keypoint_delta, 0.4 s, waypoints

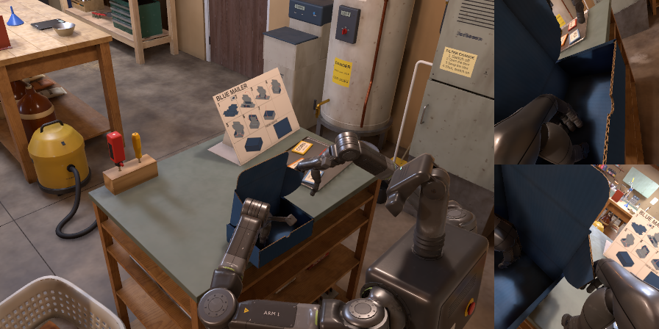R 205 893 1202, -11 99 -7, -82 -5 57, 50, tips 15 14 124, 21 79 126, 4 79 125, -13 80 122, -28 82 110. L 69 996 1061, 0 100 -1, -19 -1 -98, 26, tips 15 -25 125, 21 -65 126, 4 -67 126, -13 -67 122, -28 -69 109. Base. Camera 1874, 1 55 83, 100 -2 0

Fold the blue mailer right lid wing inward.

R508501468466503511477488509t500500500i501495499m500500500r500500500l500500500 L500513500496499483501502510t499506501i501488501m500496502l500500500 B500500500
